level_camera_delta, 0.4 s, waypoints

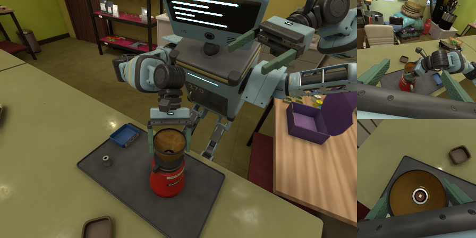R 4 405 314, 6 82 -57, -99 -1 -11, 98. L 176 143 390, -83 42 -36, -41 -2 91, 110. Base. Camera 633, 5 67 74, 100 -7 0

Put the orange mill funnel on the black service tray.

R498474501500500500498 B500500500
